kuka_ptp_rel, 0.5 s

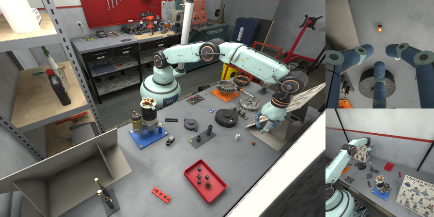R joints -10 58 39 -1 79 135, 673 115 127, 0 0 -100, -58 -81 0, 22, tips 0 -19 147, 16 9 146, -17 9 146. Torso joints 308. Base. Camera 805 -544 658, -64 41 -65, 55 84 -1

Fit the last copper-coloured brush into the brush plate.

PTP_REL {A1 0.03, A2 1.19, A3 2.11, A4 -0.01, A5 -3.30, A6 0.02}
GRIP(21.8)
